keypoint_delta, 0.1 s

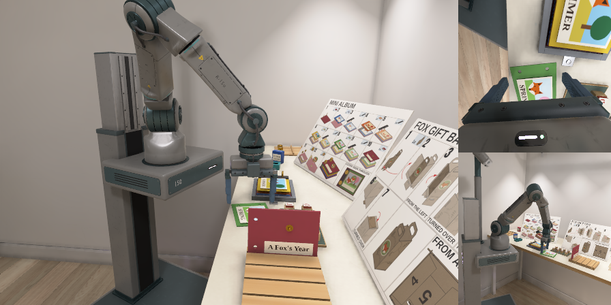R 58 339 784, 0 100 1, 100 0 8, 110. Base. Camera 370, 0 26 97, 100 0 0

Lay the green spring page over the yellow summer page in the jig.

R500503500500499500500499501 B500500500
